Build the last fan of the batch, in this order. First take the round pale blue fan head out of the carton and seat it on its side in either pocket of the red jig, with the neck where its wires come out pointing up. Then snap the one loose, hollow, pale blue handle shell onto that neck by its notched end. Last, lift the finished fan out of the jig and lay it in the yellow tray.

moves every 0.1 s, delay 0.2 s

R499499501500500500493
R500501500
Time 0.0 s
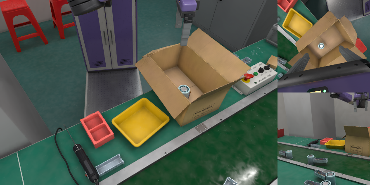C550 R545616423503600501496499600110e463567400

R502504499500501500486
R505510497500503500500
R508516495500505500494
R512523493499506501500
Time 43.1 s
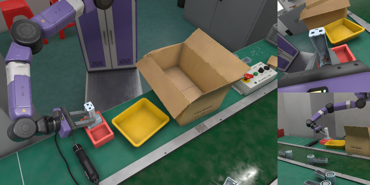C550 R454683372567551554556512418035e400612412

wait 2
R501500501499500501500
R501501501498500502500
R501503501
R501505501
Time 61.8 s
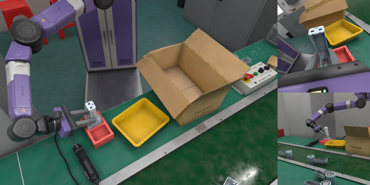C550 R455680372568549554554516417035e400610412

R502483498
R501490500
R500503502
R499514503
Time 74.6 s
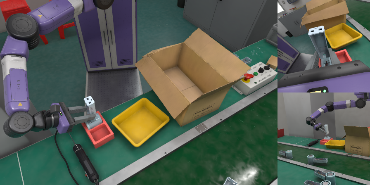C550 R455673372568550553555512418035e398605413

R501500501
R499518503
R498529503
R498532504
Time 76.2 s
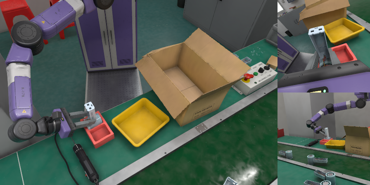C550 R454685373568550553555512418035e400613413

hold
hold
R501500501500500500510
R501500501500500500505
hold
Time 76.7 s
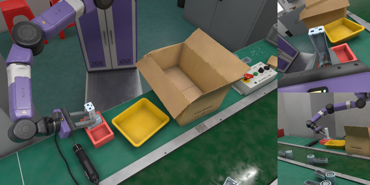C550 R453685373569549554555513418035e400613412

hold
R500499500499500500515
hold
R500499501
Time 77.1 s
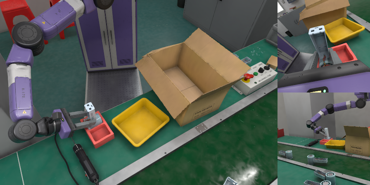C550 R454685373569549554555513418041e400614412

hold
R500497501
R501493500
R501487499
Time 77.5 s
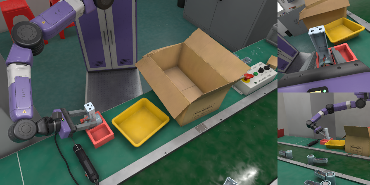C550 R453685373569550553555512418056e400613413

R502476498
R503467497
R503463497
R503461497
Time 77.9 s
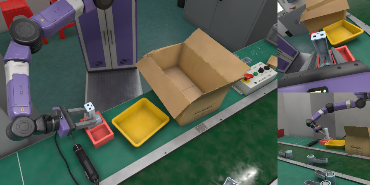C550 R454679372569550553555512418056e399610413

R504464498e499476502
R505469499e501479500
R504479500
R503488502
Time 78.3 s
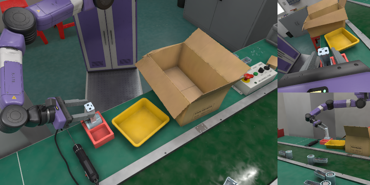C550 R455663370568550553555512417056e398599413

R502494502
hold
hold
R501499500500500500460
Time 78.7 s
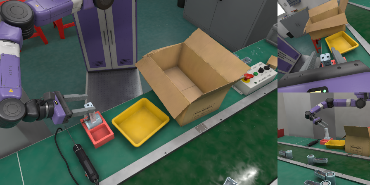C550 R457658371568550553555512418056e397595414

R501499500500500500460
R500499501500500500460
R500499501500500500460
R500499501500500500475
hold
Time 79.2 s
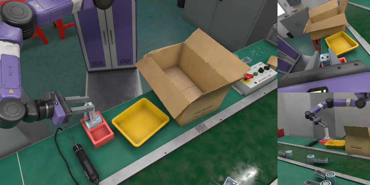C550 R457658370569550553555512418024e398595414

hold
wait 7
R502500501
R502503501
R501504501
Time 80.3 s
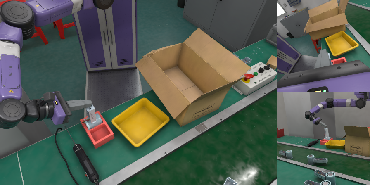C550 R457658371569550553555512418000e398596414

R500503501
R500502501
R500501501
R500501501
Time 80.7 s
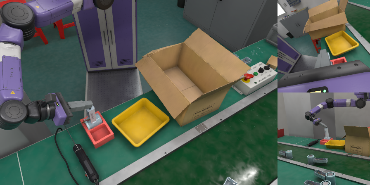C550 R457660371569550553555512418000e398597414

R500502501
R500503501
hold
R500504502
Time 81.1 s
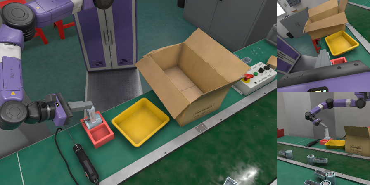C550 R457660371569549553555512418000e398597414

R499505502
R499506502
R499507502
R499508502
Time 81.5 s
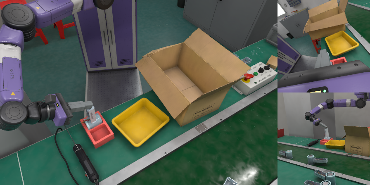C550 R457660371569549553555512418000e398598413

R499510502
R499511502
R499512503
R499513503
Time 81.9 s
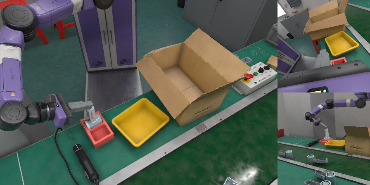C550 R457660371570548554556511418000e398598413

R498514503
R498516503
R498517503
R498518503
